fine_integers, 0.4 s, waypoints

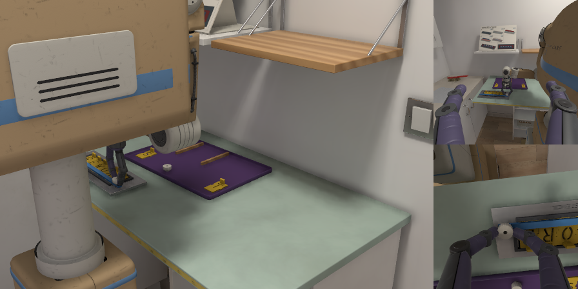R 309 -278 39, -1 0 -100, 99 -15 0, 20, tips 0 -19 146, 0 18 146. L 249 232 444, 12 -99 -7, -99 -12 2, 126, tips 0 75 146, 0 -74 147. Base. Camera -781 311 614, 70 -61 -37, -66 -75 -1
30941,-27804,3863,-23797,-20499,98,2012,0,-1887,14599,0,1785,14588,24904,23241,44447,13600,-11835,12510,12610,0,7456,14601,0,-7409,14653,0,0,0

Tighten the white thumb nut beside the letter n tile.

31037,-27764,3923,-30643,-7042,75,526,0,-854,14272,0,558,14123,24929,23228,44443,13609,-11848,12505,12610,0,7458,14600,0,-7410,14652,0,0,-2
